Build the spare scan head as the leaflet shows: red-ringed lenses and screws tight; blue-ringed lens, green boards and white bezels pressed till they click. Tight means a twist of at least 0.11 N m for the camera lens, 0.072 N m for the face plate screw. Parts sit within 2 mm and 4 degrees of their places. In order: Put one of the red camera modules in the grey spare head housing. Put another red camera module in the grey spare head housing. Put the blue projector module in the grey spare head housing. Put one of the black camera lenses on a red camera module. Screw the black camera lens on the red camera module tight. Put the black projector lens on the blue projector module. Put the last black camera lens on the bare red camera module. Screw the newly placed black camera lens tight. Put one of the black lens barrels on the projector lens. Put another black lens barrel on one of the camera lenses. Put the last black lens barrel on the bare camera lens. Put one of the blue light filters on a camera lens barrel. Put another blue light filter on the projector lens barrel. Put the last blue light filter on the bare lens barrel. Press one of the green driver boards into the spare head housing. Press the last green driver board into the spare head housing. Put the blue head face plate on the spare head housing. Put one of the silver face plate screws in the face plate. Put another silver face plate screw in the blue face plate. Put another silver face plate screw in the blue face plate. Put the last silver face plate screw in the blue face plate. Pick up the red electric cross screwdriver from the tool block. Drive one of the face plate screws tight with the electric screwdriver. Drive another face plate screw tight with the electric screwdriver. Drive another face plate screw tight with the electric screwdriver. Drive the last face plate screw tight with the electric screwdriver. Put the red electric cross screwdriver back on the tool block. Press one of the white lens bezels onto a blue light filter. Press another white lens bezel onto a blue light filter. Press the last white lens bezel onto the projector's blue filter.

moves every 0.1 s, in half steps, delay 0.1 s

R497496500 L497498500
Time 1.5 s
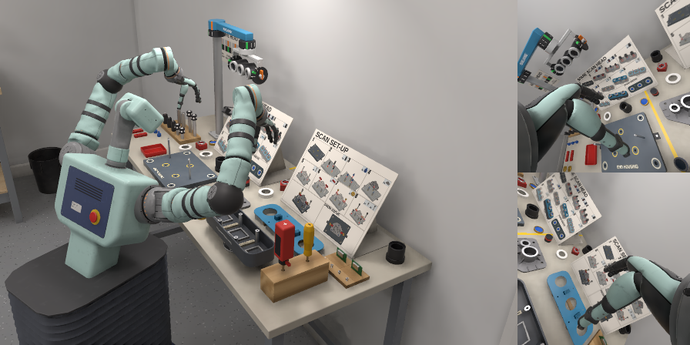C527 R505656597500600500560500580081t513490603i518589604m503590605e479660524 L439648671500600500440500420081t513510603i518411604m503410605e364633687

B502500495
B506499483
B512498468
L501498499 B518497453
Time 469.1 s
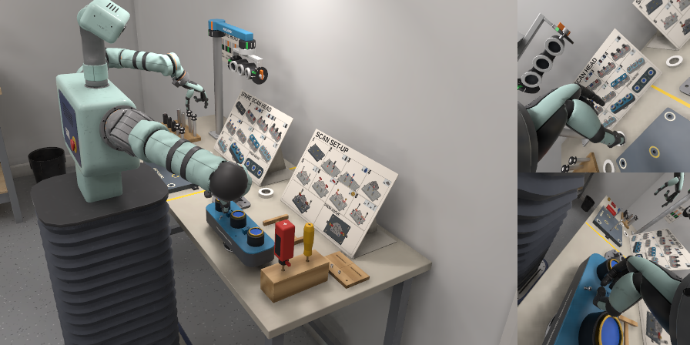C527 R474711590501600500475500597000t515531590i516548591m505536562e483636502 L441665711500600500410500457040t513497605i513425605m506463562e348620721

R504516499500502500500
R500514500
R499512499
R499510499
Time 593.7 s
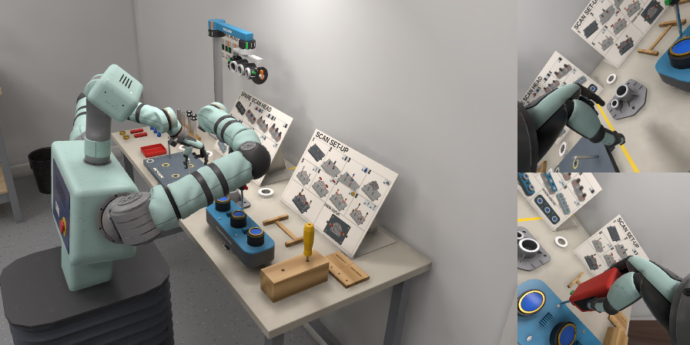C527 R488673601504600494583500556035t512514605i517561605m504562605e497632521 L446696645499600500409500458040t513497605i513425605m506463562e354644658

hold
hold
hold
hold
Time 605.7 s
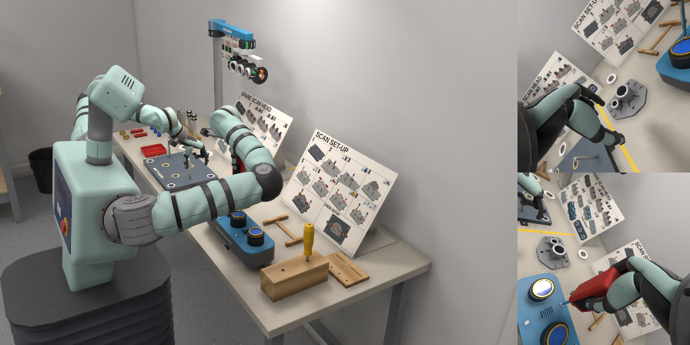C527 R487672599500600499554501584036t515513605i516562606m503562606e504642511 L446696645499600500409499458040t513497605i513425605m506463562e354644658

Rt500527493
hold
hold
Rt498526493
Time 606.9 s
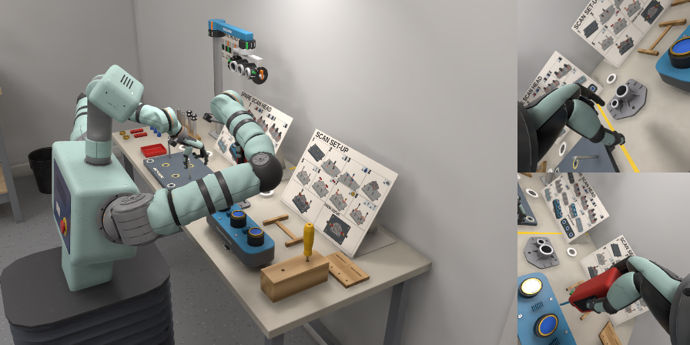C527 R493658591500600499564501577036t514513605i516562606m503562606e503632506 L446696645499600500409500458040t513497605i513425605m506463562e354644658

R544482411499518501500
R541490408499518501500
R538494408497516500500t499526493i501483495m501490497
R535496408499514499500
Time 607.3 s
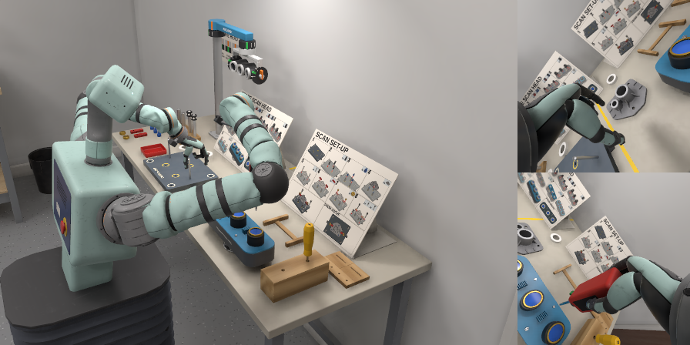C527 R503656572499600499574501568036t513513605i516562606m503562606e506630488 L446696645499600500409500458040t513497605i513425605m506463562e354644658

R534500407497514500500
R534504407497514500500
R535508408499512501500
R535512408499510501500
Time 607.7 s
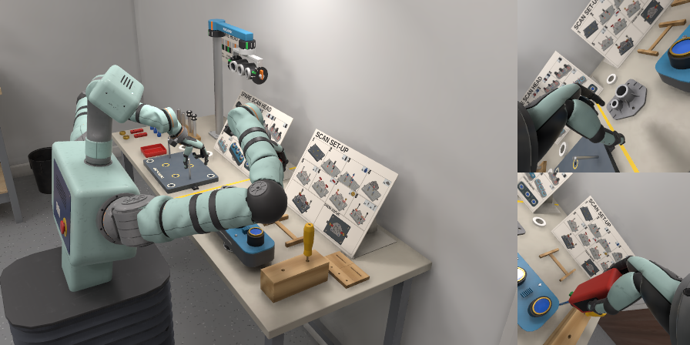C527 R511657552500600498580501560036t511513605i517561605m504562606e504630469 L446696645499600500409500458040t513497605i513425605m506463562e354644658

R534518409497512500500e475522420
R531526415497514500500t503527493i500485496
R524538432497514500500
R516544453499512499500
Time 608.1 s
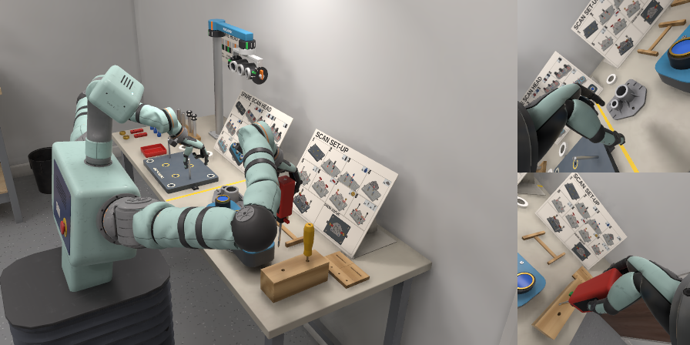C527 R519663533499600498586502552036t511513605i517561605m504562606e498634450 L446696645499600500409500458040t513497605i513425605m506463562e354644658

R508540476
R500528492499504501500
R497512497t504527493
R497500500
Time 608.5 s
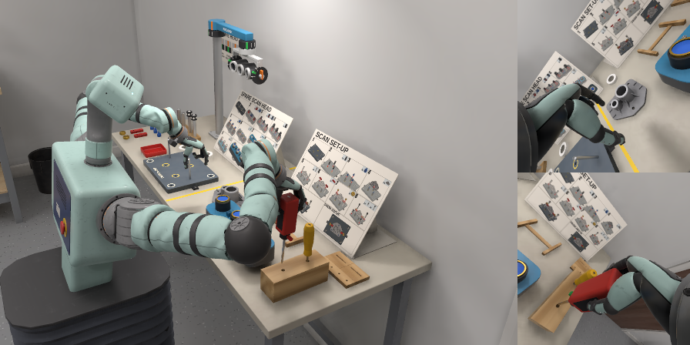C527 R521672528499600497588502547036t511513605i517561605m504562606e495637444 L446696645499600500409500458040t513497605i513425605m506463562e354644658

hold
hold
hold
hold
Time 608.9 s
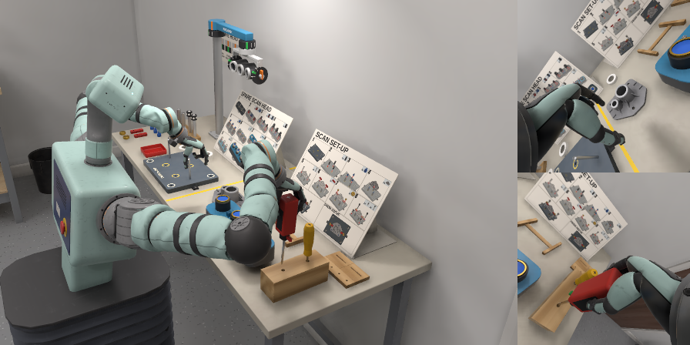C527 R521672528499600497588502547036t513513605i517561605m504562606e495637444 L446696645499600500409500458040t513497605i513425605m506463562e354644658

hold
R499496501
hold
R497494500
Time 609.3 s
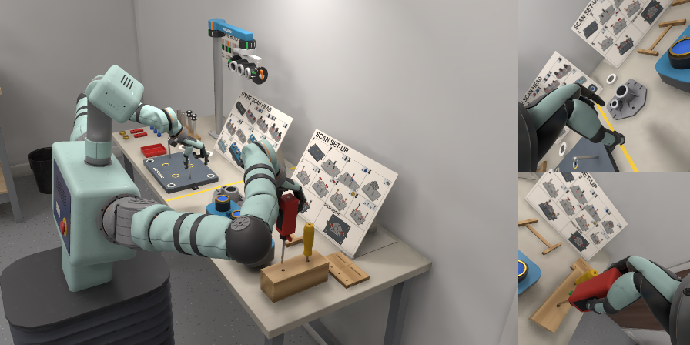C527 R521672529499600497588502547036t513513605i517561605m504562606e496637444 L446696645499600500409500458040t513497605i513425605m506463562e354644658

hold
hold
R496498498
R496502498499500499500
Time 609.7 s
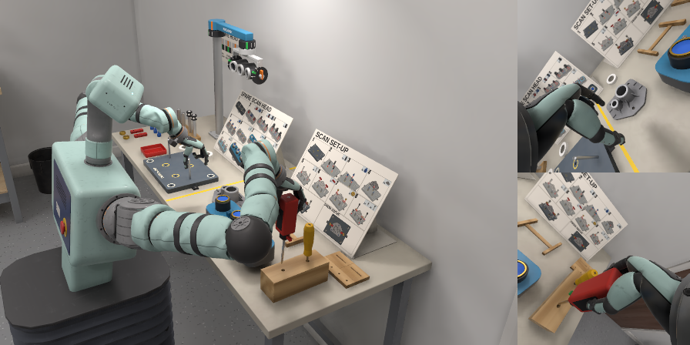C527 R521672529499600497588502547036t513513605i517561605m504562606e496637444 L446696645499600500409500458040t513497605i513425605m506463562e354644658

R496504498
R496506498499500499500
R496506498497500497500
R496506498
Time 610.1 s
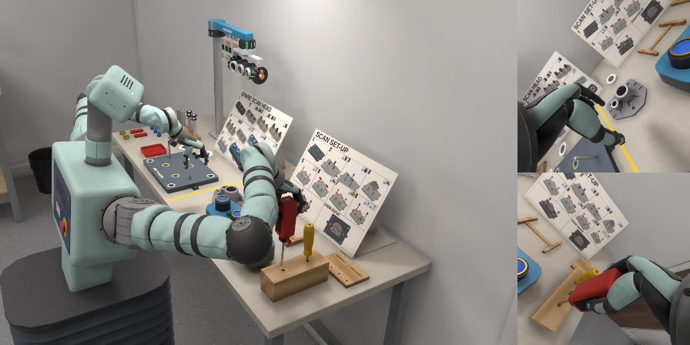C527 R520674529500600496588502547036t513513605i517561605m504562606e496638445 L446696645499600500409500458040t513497605i513425605m506463562e354644658

R496506498
R497506500
R499506499
R499506499
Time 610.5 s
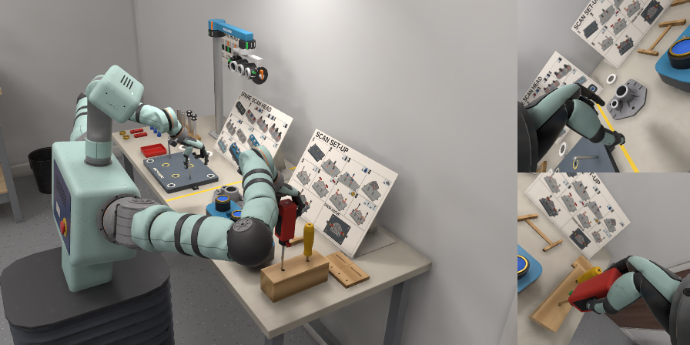C527 R520677529501600495588502547036t513513605i517561605m504562606e496638445 L446696645499600500409500458040t513497605i513425605m506463562e354644658

R499506499499500501500
R497504500
R496500498
hold
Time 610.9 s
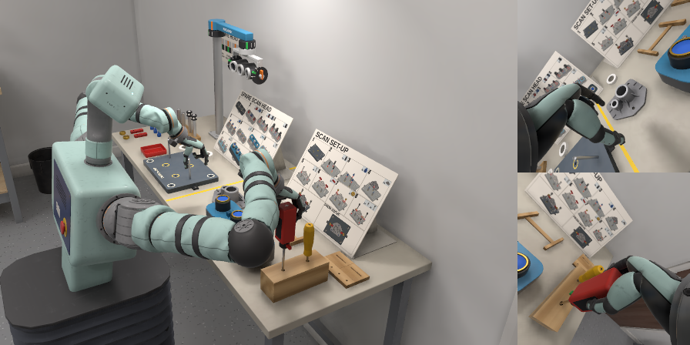C527 R520679529500600495588502547036t513513605i517561605m504562605e497639445 L446696645499600500409500458040t513497605i513425605m506463562e354644658

hold
R499508499
R499522499
R499532499
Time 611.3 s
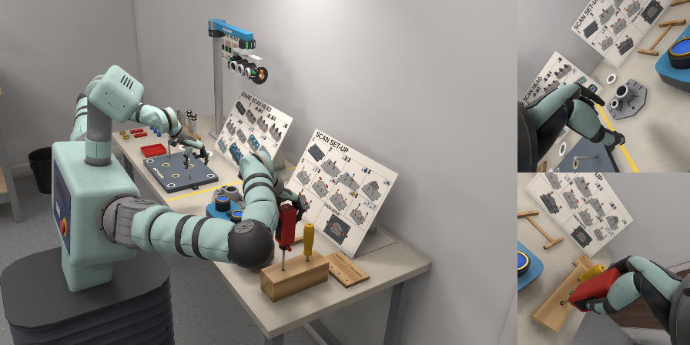C527 R520681529500600495588502547036t513513605i517561605m504562605e497640445 L446696645499600500409500458040t513497605i513425605m506463562e354644658

R499536499
R499534499
R497526500
R496518498
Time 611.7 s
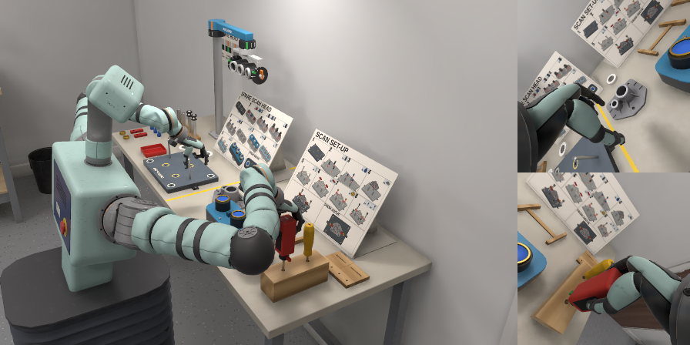C527 R520689529500600495588502547036t513513605i517561605m504562605e497643445 L446696645499600500409500458040t513497605i513425605m506463562e354644658

R497510497
R499502499
hold
hold
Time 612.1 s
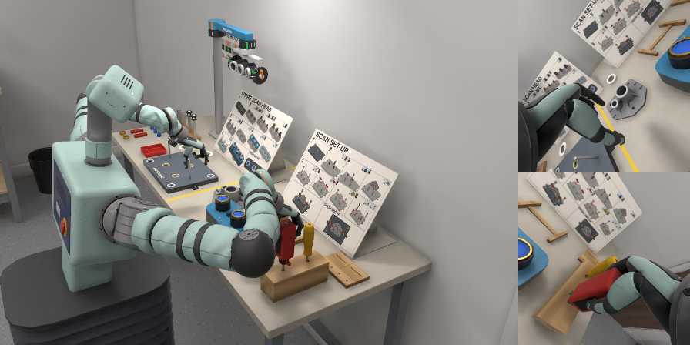C527 R520692529500600495588502547036t513513605i517561605m504562605e497645445 L446696645499600500409500458040t513497605i513425605m506463562e354644658

R496496498t502521496i499488497m500492498
Rt501507499i500496499m500497499
R499496499t500499500i500501500m500501500
Rt499499500
Rt499499500i500502500m500502500
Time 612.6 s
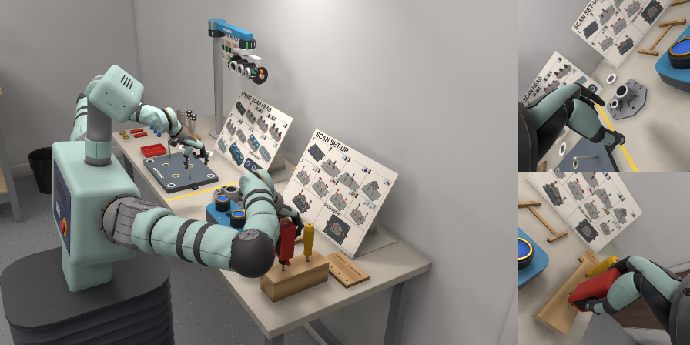C527 R520692529500600495588502547040t513511605i517563605m504563606e497645444 L446696645499600500409500458040t513497605i513425605m506463562e354644658

Rt500498500i500502500m500503500
Rt500496500i500506500m500506500
Rt500492499i500510500m500510500
Rt500492500i500511500m500510500
Rt500495500
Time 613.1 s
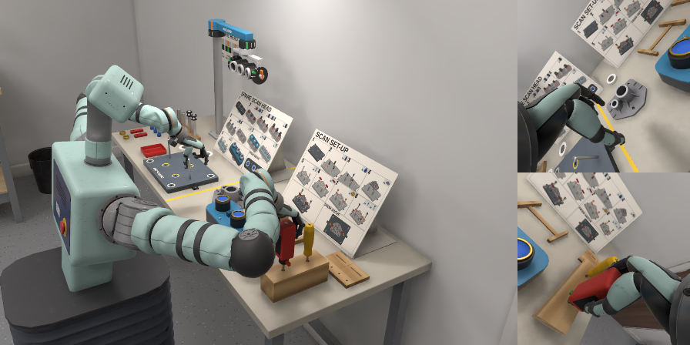C527 R520692529500600495588502547050t513507605i517569605m504569606e497645445 L446696645499600500409500458040t513497605i513425605m506463562e354644658

hold
hold
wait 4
R499492499
R499474499
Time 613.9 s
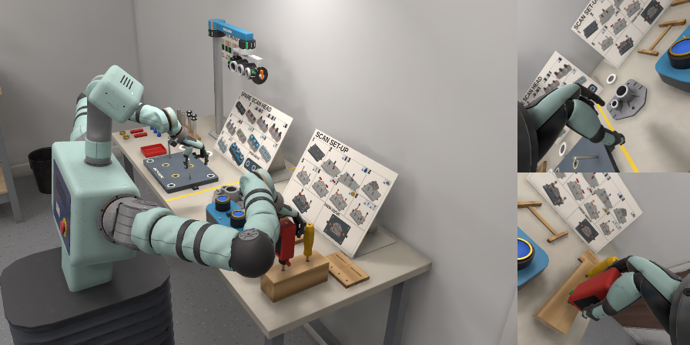C527 R520692529500600495588502547062t513502605i517576605m503576606e497645445 L446696645499600500409500458040t513497605i513425605m506463562e354644658

R499450499
R499428493500498500500
R502424485503494500500
R510470466506490500500
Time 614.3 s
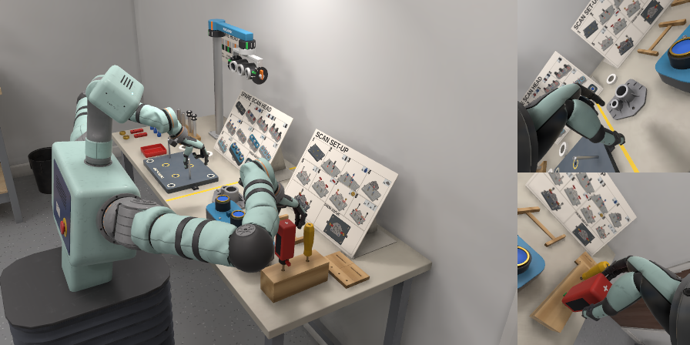C527 R520682528500600495588502548062t513502605i517576605m503576606e496641444 L446696645499600500409500458040t513497605i513425605m506463562e354644658

R518520448506488500500
R518530451506488500500
R513520464506490500500
R505508482
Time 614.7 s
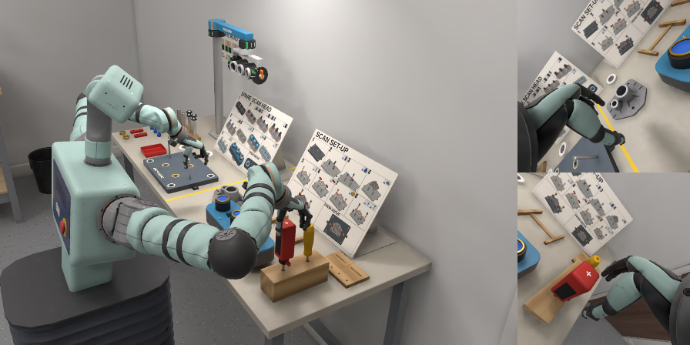C527 R524682520500600499583500555062t513502605i517576605m503576606e488638434 L446696645499600500409500458040t513497605i513425605m506463562e354644658

hold
hold
hold
hold
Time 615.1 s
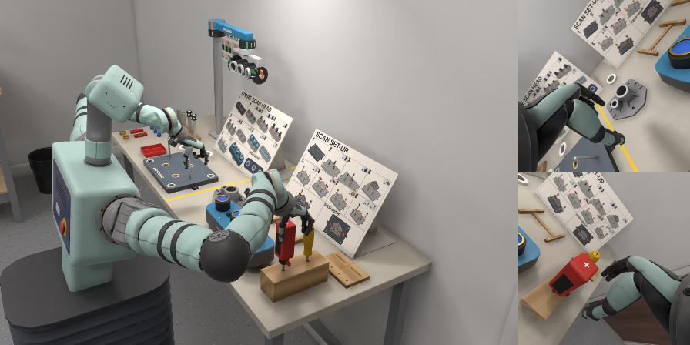C527 R525683518500600500582500557062t513502605i517576605m503576606e485637432 L446696645499600500409500458040t513497605i513425605m506463562e354644658

Lt500504500i500494499m499499504
Lt500515498i502482495m498490521
R499498499 Lt498526491i504472489m498461534
Lt498528486i505472486m498434525
Lt499520486i503481488m500436507
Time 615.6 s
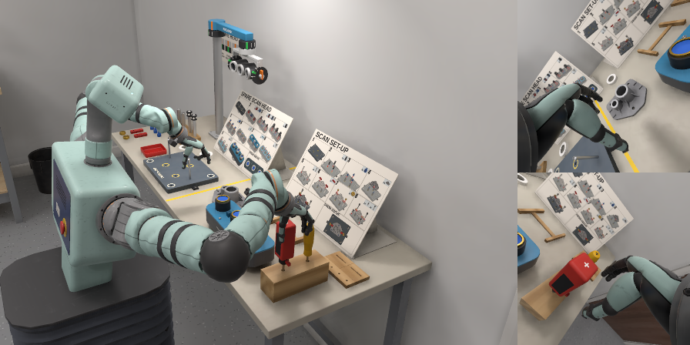C527 R525683517500600500582500557062t513502605i517576605m503576606e485637432 L446696645499600500409500458067t513511603i514409601m504454584e354644658

Lt501511491
Lt502504495
Lt501502498
L501498501t500498501i500503502m500502502
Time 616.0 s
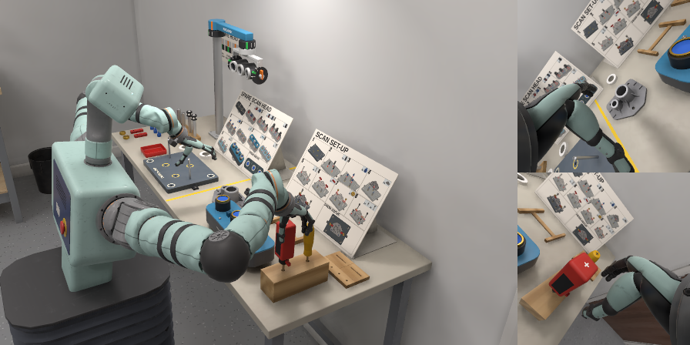C527 R525684517500600500582500557062t513502605i517576605m503576606e485637432 L446696645499600500409500458081t512531590i517390590m504391591e354644658

L520502507500502500500t500492506i500508507m500508507
L542506510500506500500t500489509i500511509m500511509
L569512519500508500500i500511508m500511508
L589518527501506499500t500494505i500513508m500512508
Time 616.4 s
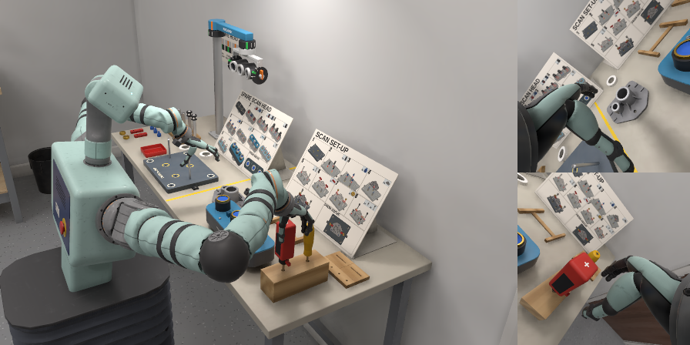C527 R525683517500600500582500557062t513502605i517576605m503576606e485637432 L451697646499600500408499460081t513525594i517396595m504397597e359650660

L596522528501506499500t500496503i500512507m500512506
L598522527501506499500t500496503i500511506m500512504
R497496497 L595522527502506496500t500495503i500506503m500505502
L595522527502506496500t500493503i500504501m500504500
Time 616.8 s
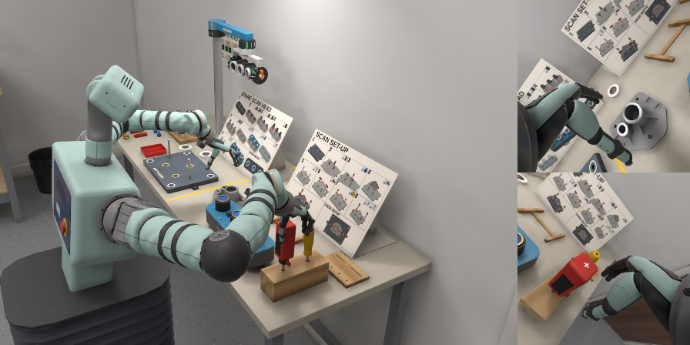C527 R525684518500600500582500557062t513502605i517576605m503576606e485637432 L472702653498600499406498465081t513518600i517410604m504411605e378664662

L596520528501506499500t500490504i500503501
L596518528503506497500
L596522528502506496500
L591528525502506496500t500499500i500497499m500501500
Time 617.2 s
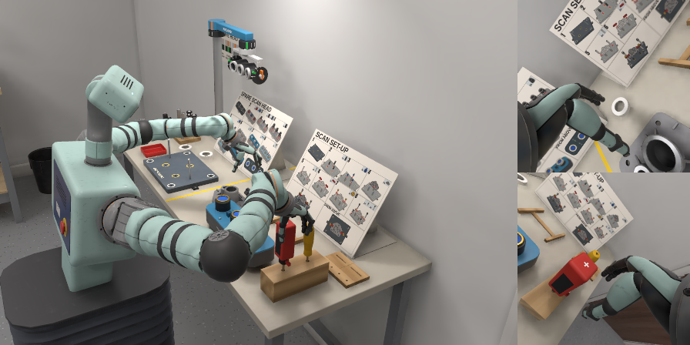C527 R525683517500600500582500557062t513502605i517576605m503576606e485637432 L494707660499600499405499470080t513508604i517416606m504415605e398671657

L567544520503506497500t500494502i500503501m500503501
L542556513503506497500t500499500i500500499m499500500
L518550508
L503538503m500499500
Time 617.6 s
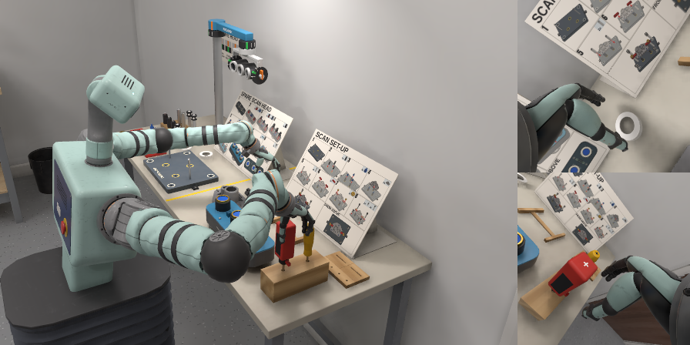C527 R525684517500600500582500557062t513502605i517576605m503576606e485637432 L510717664499600499403499475074t513504605i517418606m504417605e414675648

L496520501t500502500
Lt500501500
hold
hold
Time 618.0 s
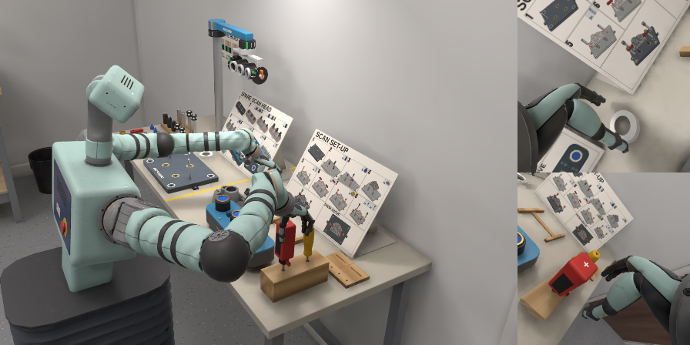C527 R525683517500600500582500557062t513502605i517576605m503576606e485637432 L510723665500600500403500475076t513506605i517419607m504416605e415678647

L496514501
L493532501
L492538500
L494536500
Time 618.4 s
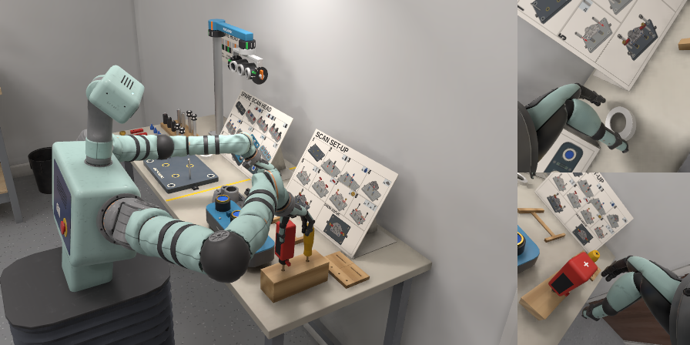C527 R525684517500600500582500557062t513502605i517576605m503576606e485637432 L510728665500600500403500475076t513506605i517419607m504416605e415680646

L496528498
L496516498
L497506500
hold
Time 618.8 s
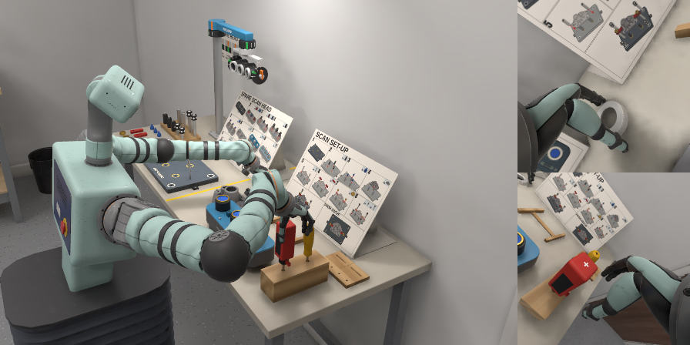C527 R525684517500600500582500557062t513502605i517576605m503576606e485637432 L509734665500600500403500475076t513506605i517419607m504416605e415683645

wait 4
L496494498
hold
hold
hold
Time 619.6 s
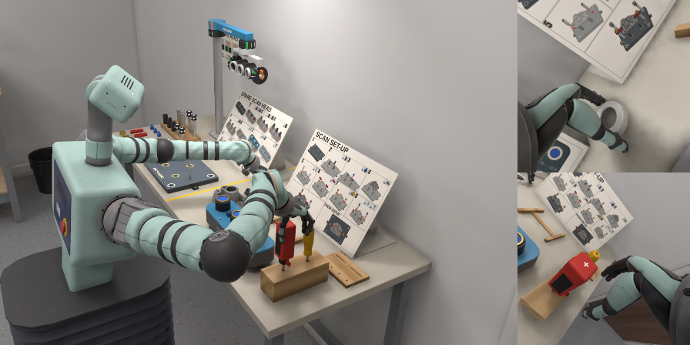C527 R525683517500600500582500557062t513502605i517576605m503576606e485637432 L509734665500600500403500475076t513506605i517418606m504416605e414683645

Lt500496500i501499499m500505500
Li501499499
Lt500496500i500499499
Lt500497500i500497499m500505500
Lt500497500m500505500
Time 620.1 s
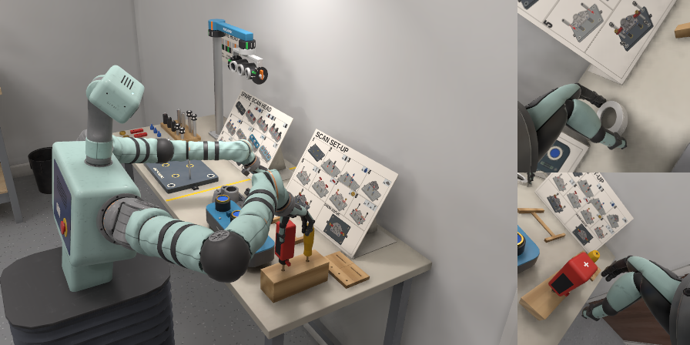C527 R525683517500600500582500557062t513502605i517576605m503576606e485637432 L509734665500600500403500475068t513501605i518421607m504420605e414683645

Lt500497500m500505500
Lt500497500i500492498m500505500
Lt500497500m500505500
Lt500497500m500505500
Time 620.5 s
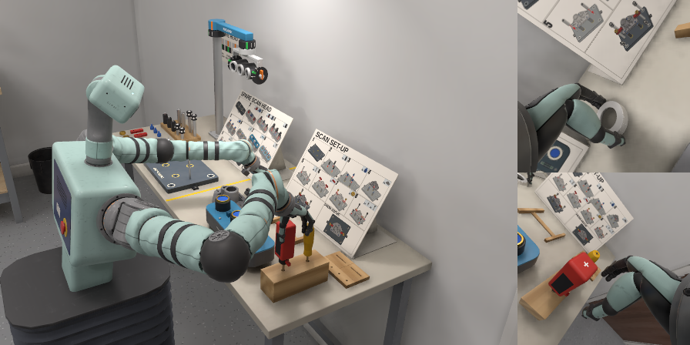C527 R525683517500600500582500557062t513502605i517576605m503576606e485637432 L509734665500600500403500475063t513498605i517418606m504427605e414683645

Lt500497500m500505500
Lt500496500i500502501m500501500
Lt500485500i500510503m500504499
Lt501475498i500517503m500508498
Lt501474497i500516502m500511498
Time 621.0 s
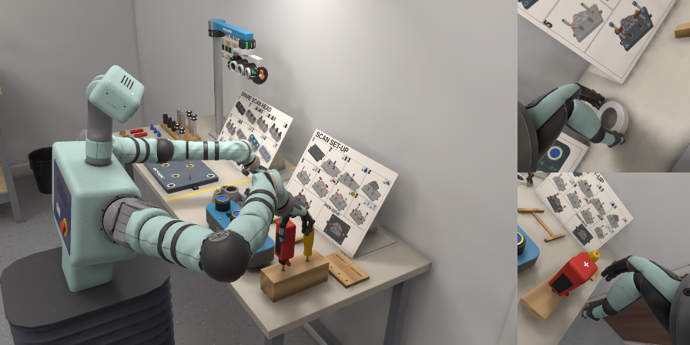C527 R525683517500600500582500557062t513502605i517576605m503576606e485637432 L509734665500600500403500475060t513495605i517417606m504428606e414683645

Li500512500m500515497
Lt500477496i499511500m500517497
Lm501517497
hold
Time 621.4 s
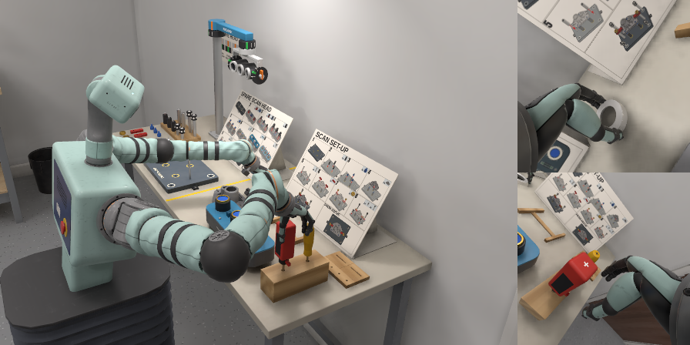C527 R525683517500600500582500557062t513502605i517576605m503576606e485637432 L509734665500600500403500475053t514491605i518425607m503427605e414683645

hold
hold
L497484500
L497462500
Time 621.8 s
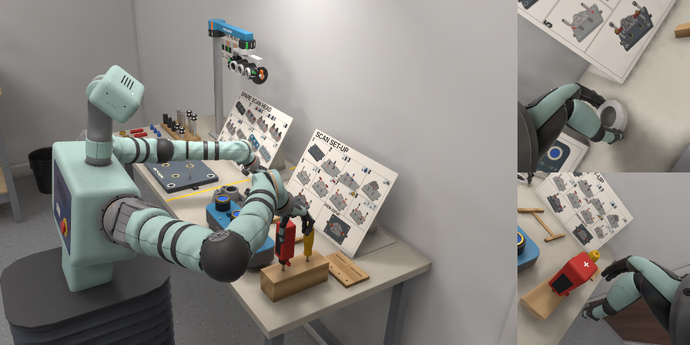C527 R525683517500600500582500557062t513502605i517576605m503576606e485637432 L509734665500600500403500475053t514492605i517426607m503427605e414683645

L496438484t499476495i500509500
L493422457
L490426433
L488442413
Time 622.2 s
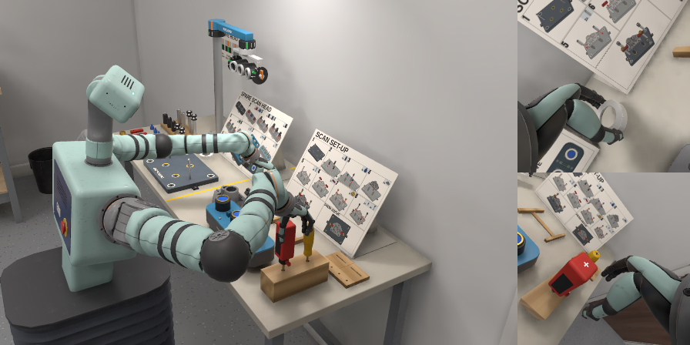C527 R525683517500600500582500557062t513502605i517576605m503576606e485637432 L509722661500600500403500475053t513492605i517426607m503427605e412679648

L487458400e503484503
L488466395
L488470395
L486472393
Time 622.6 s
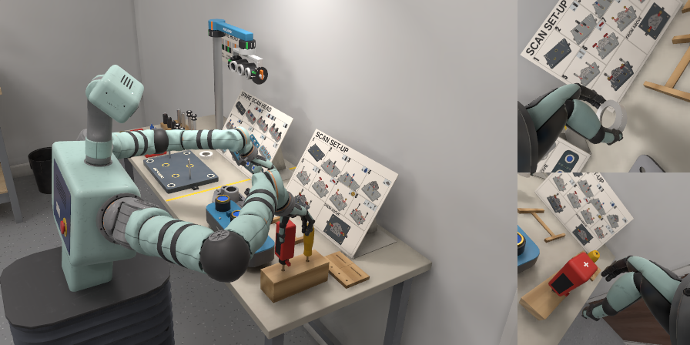C527 R525683517500600500582500557062t513502605i517576605m503576606e485637432 L507712640501600501403501475053t513492604i518426607m503427605e412675650

L488470392
L488470392
L488468395
L488468395
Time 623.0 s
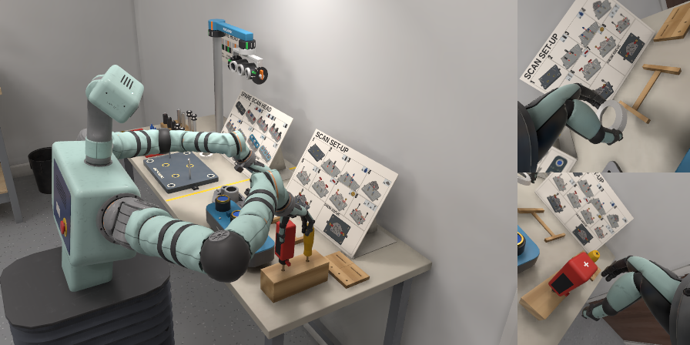C527 R525684517500600500582500557062t513502605i517576605m503576606e485637432 L505706616501600500403501475053t513492604i518426607m503427605e418674646

L488466395
L486464396
L486464396
L488464398500500500500
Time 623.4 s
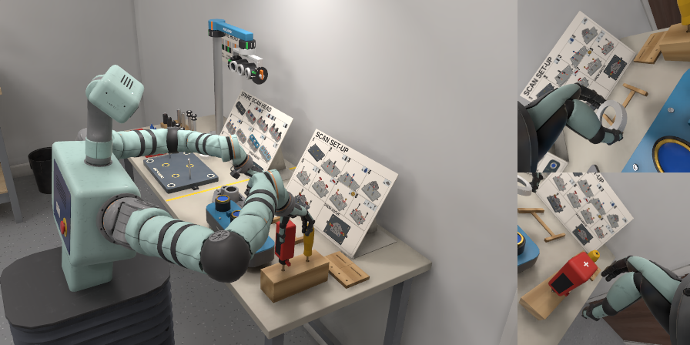C527 R525684517500600500582500557062t513502605i517576605m503576606e485637432 L503699592500600500403500475053t513492604i518426607m503427605e428669639

L488468398
L486474396
L487492406
L489516423
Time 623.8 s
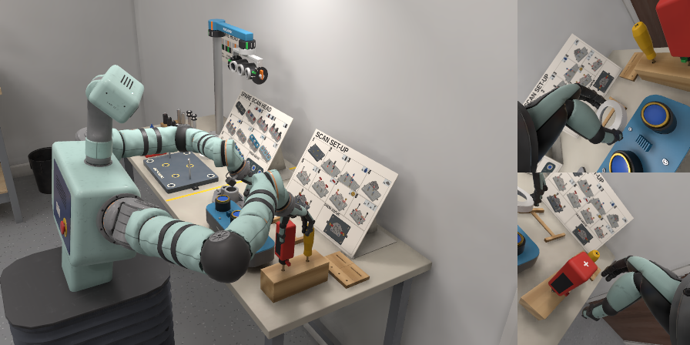C527 R525684517500600500582500557062t513502605i517576605m503576606e485637432 L501693569500600501403500474053t513492604i518426607m503427605e440662626

L491532451
L494536481
L497526497
L499510501
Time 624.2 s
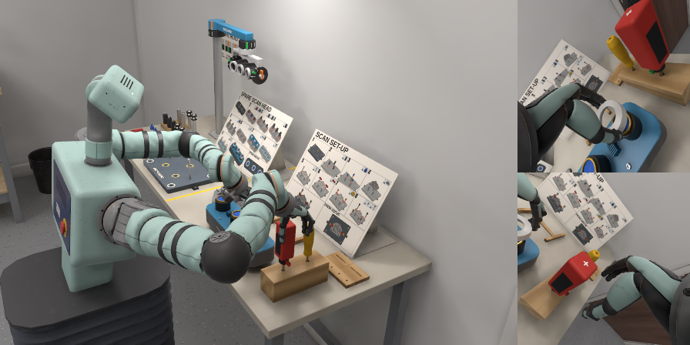C527 R525684517500600500582500557062t513502605i517576605m503576606e485637432 L500699557500600501403500474053t513492604i518426607m503427605e444664618

L496500501
hold
hold
L497502500t501464491i499518500m501520496
